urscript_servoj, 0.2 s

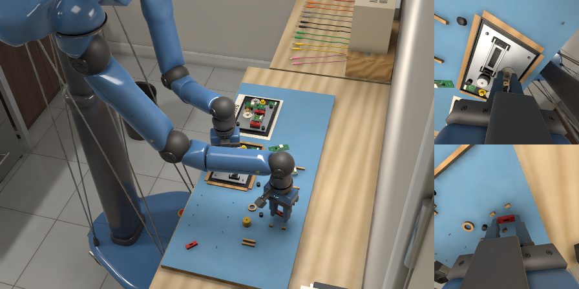R joints -2 28 68 0 -96 -70, 601 -200 52, 0 0 -100, 95 -32 0, 35. L joints -39 5 104 0 -109 -33, 375 -24 68, 0 0 -100, -95 -31 0, 17. Torso joints 720. Base. Camera 821 -1246 1400, -26 67 -70, 95 30 -7
servoj([-0.0299, 0.4812, 1.1936, 0.0019, -1.6730, -1.2160]) # right
rq_move(161) # right
servoj([-0.6836, 0.0820, 1.8126, -0.0021, -1.8950, -0.5746]) # left
rq_move(208) # left
set_torso([0.720])
set_base([0.000, 0.000, 0.0000])

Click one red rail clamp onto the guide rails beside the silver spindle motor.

servoj([-0.0765, 0.4246, 1.3833, 0.0014, -1.8068, -1.2391]) # right
rq_move(252) # right
servoj([-0.6084, 0.1118, 1.8293, -0.0011, -1.9419, -0.4226]) # left
rq_move(124) # left
set_base([0.000, 0.000, -0.0001])
